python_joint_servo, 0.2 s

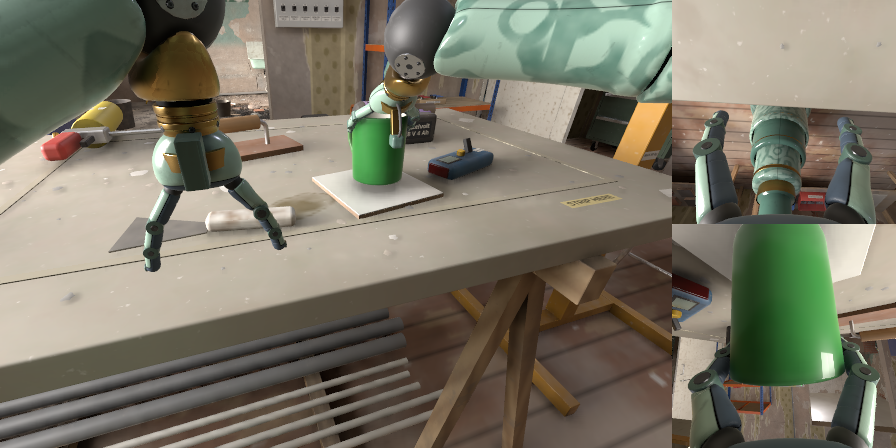R joints 59 48 -62 96 23 -64 -26, 547 -234 97, 75 -16 -64, 21 98 0, 71, tips 0 -40 97, 0 42 97. L joints 51 13 -56 104 48 -115 158, 356 -3 58, 0 0 -100, 0 -100 0, 83, tips 0 50 96, 0 -49 97. Torso joints 336. Head -18 30. Camera 122 -29 208, 82 -27 -50, -31 -95 0
right.servo_j([1.036, 0.842, -1.089, 1.682, 0.403, -1.123, -0.452])
right.gripper.move(0.071)
right.move_thumb(0.000, -0.040, 0.097)
right.move_index(0.000, 0.042, 0.097)
left.servo_j([0.882, 0.224, -0.973, 1.819, 0.838, -2.014, 2.752])
left.gripper.move(0.083)
left.move_thumb(0.000, 0.050, 0.096)
left.move_index(0.000, -0.049, 0.097)
torso.move(0.336)
head.move(-0.313, 0.524)

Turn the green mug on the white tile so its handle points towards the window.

right.servo_j([1.045, 0.929, -1.107, 1.676, 0.573, -0.899, -0.685])
right.gripper.move(0.056)
right.move_thumb(0.000, -0.006, 0.092)
right.move_index(0.000, -0.010, 0.083)
